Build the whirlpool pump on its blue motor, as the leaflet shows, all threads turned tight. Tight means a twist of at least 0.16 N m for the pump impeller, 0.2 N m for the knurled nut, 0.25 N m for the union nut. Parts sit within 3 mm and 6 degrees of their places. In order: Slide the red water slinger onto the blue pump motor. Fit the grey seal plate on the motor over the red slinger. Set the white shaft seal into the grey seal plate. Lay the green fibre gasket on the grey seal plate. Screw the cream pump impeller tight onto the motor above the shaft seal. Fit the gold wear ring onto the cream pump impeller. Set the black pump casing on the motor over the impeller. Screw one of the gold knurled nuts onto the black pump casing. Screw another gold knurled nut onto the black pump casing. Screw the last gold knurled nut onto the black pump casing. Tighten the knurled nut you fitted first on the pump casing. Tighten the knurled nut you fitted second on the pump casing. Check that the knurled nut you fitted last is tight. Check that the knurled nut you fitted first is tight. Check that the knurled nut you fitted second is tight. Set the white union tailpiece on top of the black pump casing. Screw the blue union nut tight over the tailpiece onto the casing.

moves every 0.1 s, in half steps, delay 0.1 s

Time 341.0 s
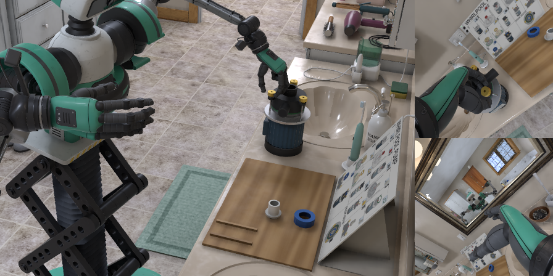C531 R472618490573504568568493427096t515488623i521606624m504606625r487607622l472604602e386694502 L563708683498600501405498531031t515476624i524430625m506430625r490460566l478460558e469637729

L499500497501422498500
L499500497501408498500m501500500
L501498498501392498500
L503498499503384497500l500501501
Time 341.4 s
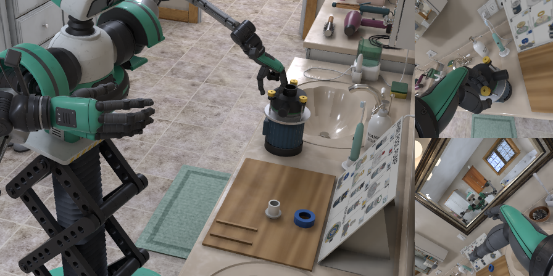C531 R472618490573504568568493427096t515488623i521606624m504606625r487607622l472604602e386694502 L562708683499600500402499479031t515476624i524430625m506430625r490459566l479460559e472636728

L504498500503382497500
L504500500503382499500
L503500499502388501500
L501502498503424503500
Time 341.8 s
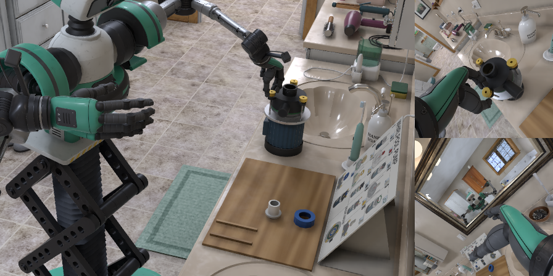C531 R472618490573504568568493427096t515488623i521606624m504606625r487607622l472604602e386694502 L563708683501600500449500414031t515476624i524430625m507430625r490460566l479461560e489647723

L499500497
hold
L497498501500500500500
hold
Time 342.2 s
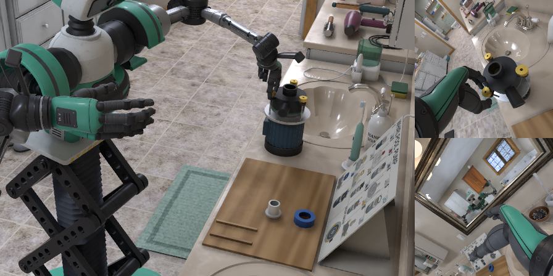C531 R472618490573504568568493427096t515488623i521606624m504606625r487607622l472604602e386693502 L563708683500600501471500404031t515476624i524430625m507430625r490460566l479461560e497654719

hold
Lt500499500i500502500m500502500
L502500501500504500500t500496500i500505500m500505500
L502500501500508500500i500505500
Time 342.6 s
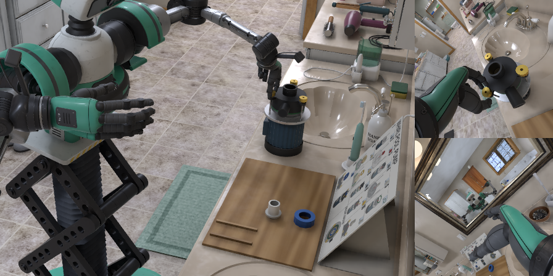C531 R472618490573504568568493427096t515488623i521606624m504606625r487607622l472604602e386694502 L564708683500600500470500405028t515475624i524432625m507432625r490460566l479461560e497654719

L500500500500510500500t500496500i500505500m500505500
L500500500500516500500t500497500i500505500m500505500
L500500500499530502500t500497500i500505500m500503500
L500500500499562502500t500501500i500501499m499501499
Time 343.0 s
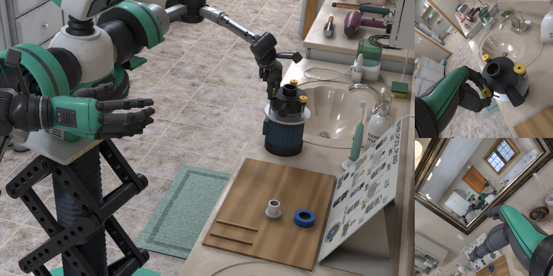C531 R472618490573504568568493427096t515488623i521606624m504606625r487607622l472604602e386694502 L564708683499600501458500409020t515472624i524437626m507436626r490460566l479461560e494651721

L498500499497592501500t500493498i499503498m499504498r500500499l500499499e423446536
L496500500497610501500t501485496i498506498m499507497r500500497l501500497
L496500500496614500500t501480494i498509498m500509497
L497500501497608501500i499510497r500500497l501500497
